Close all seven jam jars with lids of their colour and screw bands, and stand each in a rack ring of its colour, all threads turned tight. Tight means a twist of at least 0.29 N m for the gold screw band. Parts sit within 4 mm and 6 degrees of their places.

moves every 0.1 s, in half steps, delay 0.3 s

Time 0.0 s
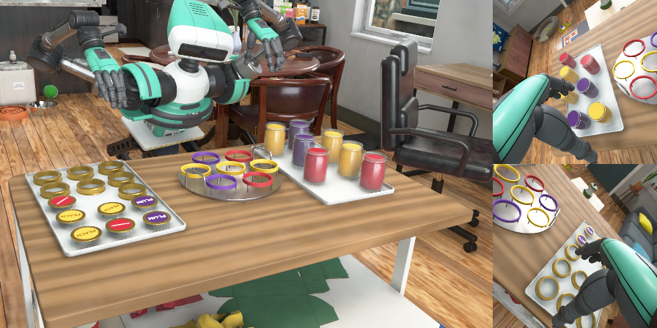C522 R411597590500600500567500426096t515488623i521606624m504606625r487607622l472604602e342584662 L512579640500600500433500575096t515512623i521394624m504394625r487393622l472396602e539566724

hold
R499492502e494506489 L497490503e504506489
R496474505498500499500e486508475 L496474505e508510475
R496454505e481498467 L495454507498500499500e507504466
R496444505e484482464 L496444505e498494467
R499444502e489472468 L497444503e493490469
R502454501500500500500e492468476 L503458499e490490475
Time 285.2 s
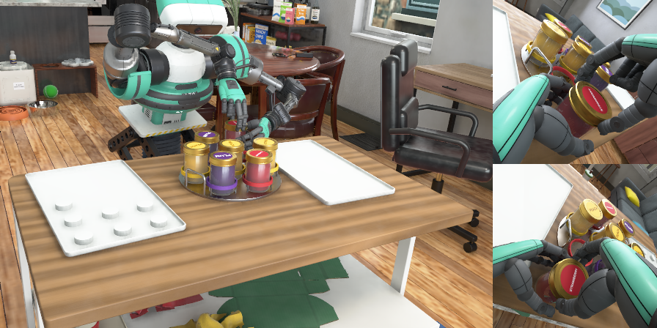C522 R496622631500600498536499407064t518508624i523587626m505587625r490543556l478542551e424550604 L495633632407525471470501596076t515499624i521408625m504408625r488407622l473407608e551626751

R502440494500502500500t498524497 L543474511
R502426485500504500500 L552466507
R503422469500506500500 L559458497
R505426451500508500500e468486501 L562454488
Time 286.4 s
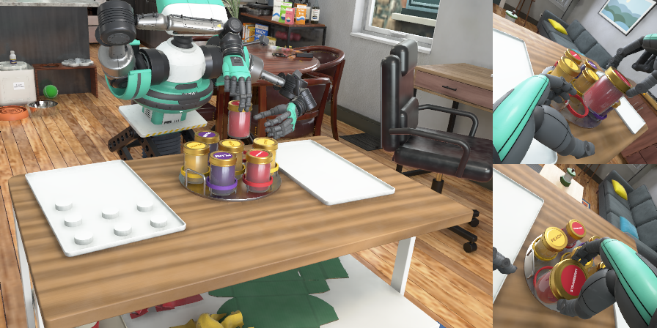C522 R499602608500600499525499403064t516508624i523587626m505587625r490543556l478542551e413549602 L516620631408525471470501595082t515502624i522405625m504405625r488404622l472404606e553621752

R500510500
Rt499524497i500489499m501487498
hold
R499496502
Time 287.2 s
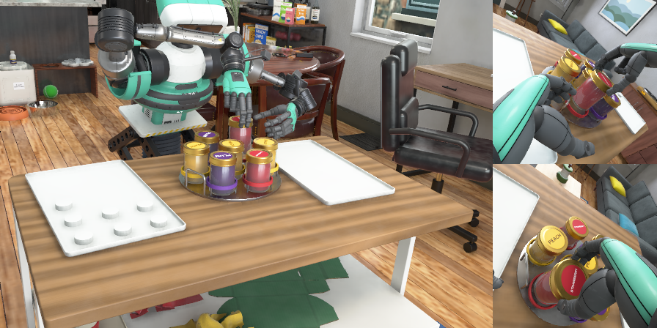C522 R500610602500600498522498403064t515508624i524587625m506587625r490543556l478542551e414553599 L516620631408525471470501595082t515502624i522405625m504405625r488404622l472404606e553621752

R497496501
hold
hold
hold
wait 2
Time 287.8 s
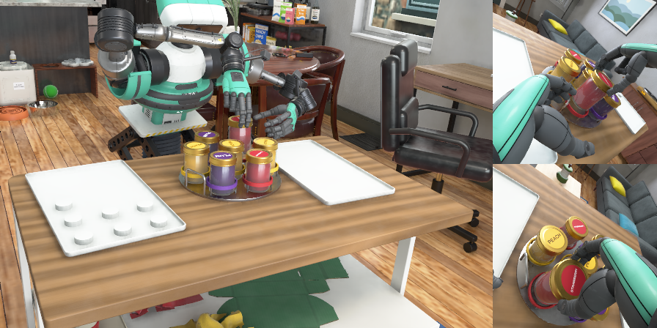C522 R499610602500600498522498403064t515508624i524587625m506587625r490543556l478542551e413553599 L516620631408525471470501595082t515502624i522405625m504405625r488404622l472404606e553621752

R499502502502500501500
R502506501t502524497
R502508501501500503500
R502508501
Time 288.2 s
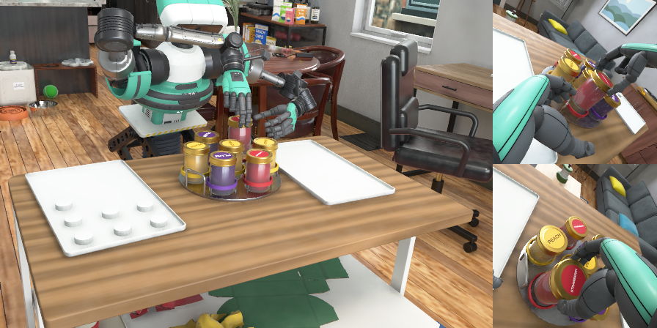C522 R499610602500600498522498403064t515508624i524587625m506587625r490543556l478542551e413553599 L516620631408525471470501595082t515502624i522405625m504405625r488404622l472404606e553621752

R499510502
R499510502
R499508502
R500508500
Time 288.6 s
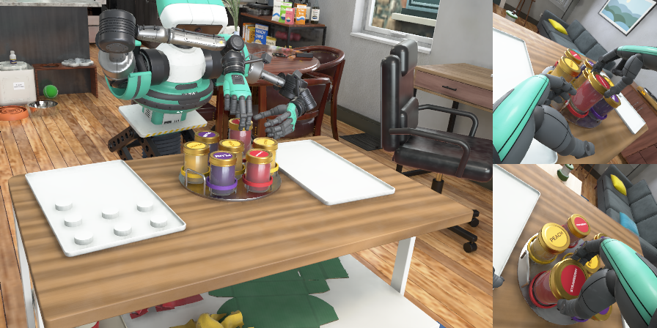C522 R500612602499600499522499403064t516508624i524587625m506587625r490543556l478542551e414554599 L516620631408525471470501595082t515502624i522405625m504405625r488404622l472404606e553621752

R500510500
R499510502
R499508502
R499508502
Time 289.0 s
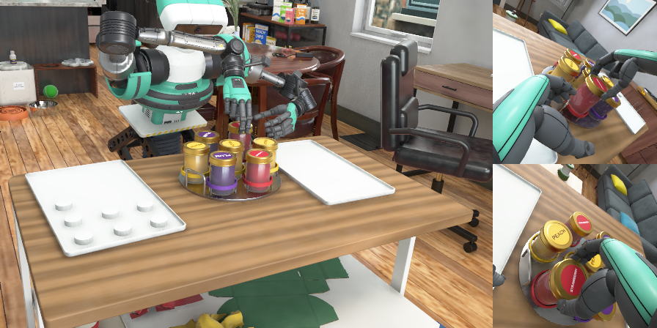C522 R500615602499600499522499403064t516508624i524587625m506587625r490543556l478542551e415555598 L516620631408525471470501595082t515502624i522405625m504405625r488404622l472404606e553621752

R499508502
R499508502
R500508500
R500510500e500500500
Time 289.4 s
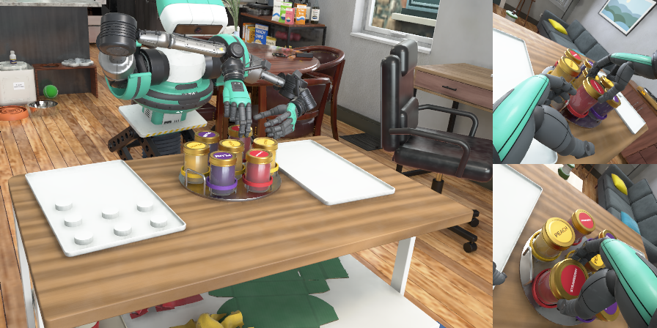C522 R500618602499600499522499402064t516508624i524587625m506587625r490543556l478542551e415556598 L516620631408525471470501595082t515502624i522405625m504405625r488404622l472404606e553621752

R499508502e498500499
R499504502e498500499
Re498500499
hold
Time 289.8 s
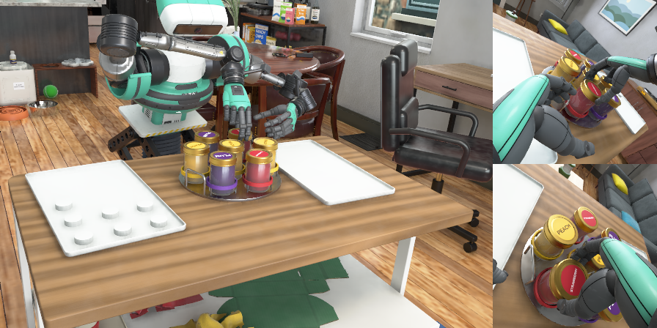C522 R500620602499600499522499403064t516508624i524587625m506587625r490543556l478542551e416556598 L516620631408525471470501595082t515502624i522405625m504405625r488404622l472404606e553621752

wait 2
Rt500515499i499493500m500492499
R499498502t500502500i500499500m500499500
R500492500t500499500i500501500m500501500
R500482500t500499500i500502500m500501500
R500464500t500499500i500502500m500502500
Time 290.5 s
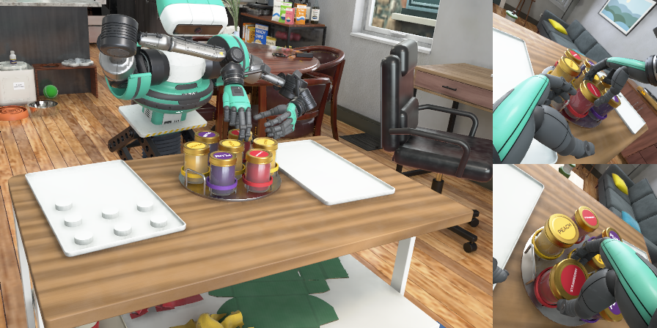C522 R500620602499600499522499403065t516508624i524587625m506588625r490543556l478542551e416557598 L516620631408525471470501595082t515502624i522405625m504405625r488404622l472404606e553621752

R497452501t500498500i500503500m500503500e487482509
R487442501t500492500i500506500m500507500r500498502l500499501e477478509
R473440502t499494500i500504500m500504500r500499504l500499503e467480507
R454436502r500497505l500499503e448484503
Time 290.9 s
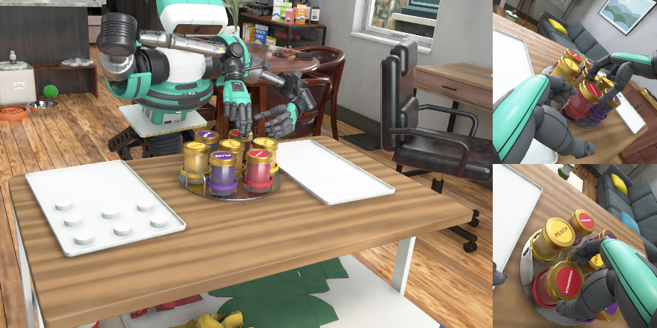C522 R500616602499600499522499402069t516505624i524590625m506590625r490543556l478542551e416556598 L516620631408525471470501595082t515502624i522405625m504405625r488404622l472404606e553621752

R438438504r500499506l501499505e434486503
R430440503502500501500l500499503
R432444502r500500504l500500503
R448456500l500500502
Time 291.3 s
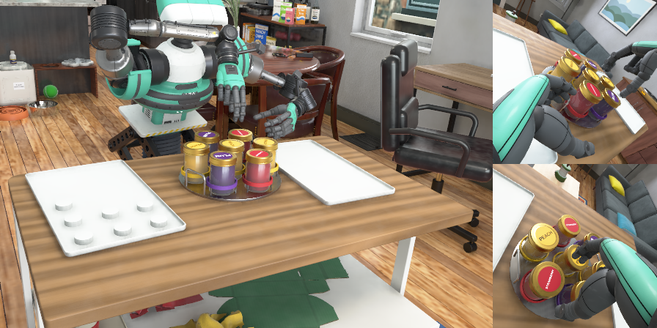C522 R493604602499600499522499403080t516499624i524594625m507595625r490540560l478540554e409552599 L516620631408525471470501595082t515502624i522405625m504405625r488404622l472404606e553621752

R466470502t500501500r500500502
R483486501
Rr500500501l500500501
hold
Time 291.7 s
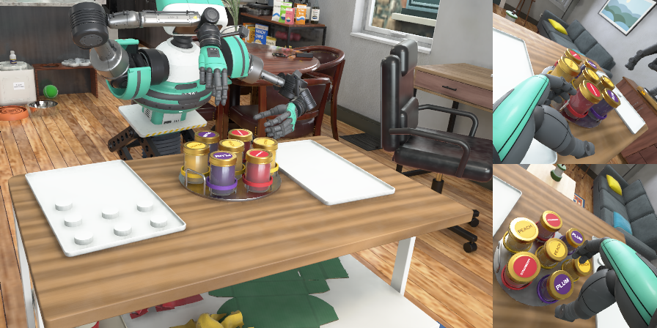C522 R481594603499600499523500403080t515499624i524594625m507595625r490540565l478540558e396551600 L516620631408525471470501595082t515502624i522405625m504405625r488404622l472404606e553621752

hold
Rl501499501
hold
hold
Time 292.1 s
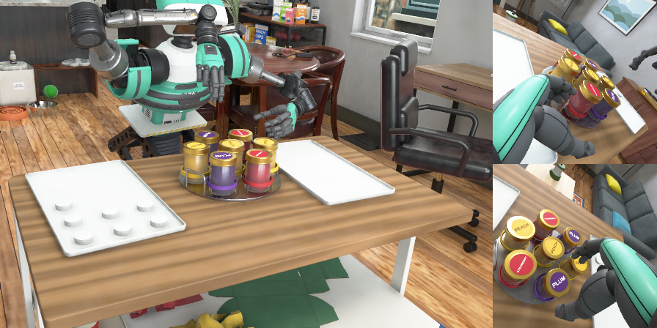C522 R480593603499600499523500403079t516500624i524594625m507595625r490540566l478540559e394551600 L516620631408525471470501595082t515502624i522405625m504405625r488404622l472404606e553621752

hold
hold
hold
hold
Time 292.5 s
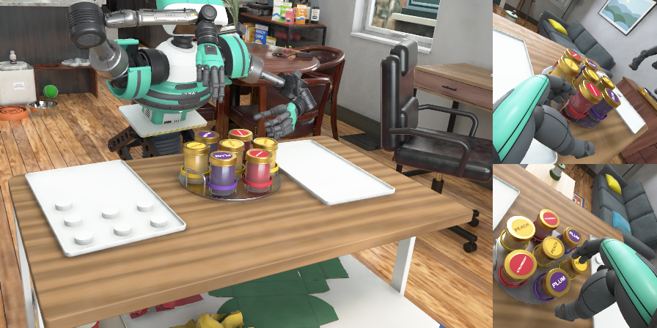C522 R480593603499600499523500403079t516500624i524594625m507595625r490540566l479539560e394551600 L516620631408525471470501595082t515502624i522405625m504405625r488404622l472404606e553621752

hold
hold
hold
hold
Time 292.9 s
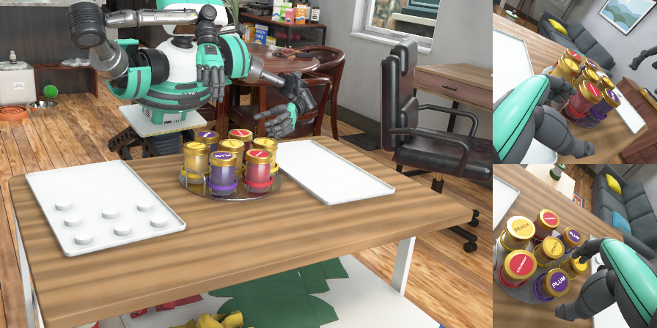C522 R480593603499600499523500403079t516500624i524594625m507595625r490540566l479539560e394551600 L516620631408525471470501595082t515502624i522405625m504405625r488404622l472404606e553621752

done
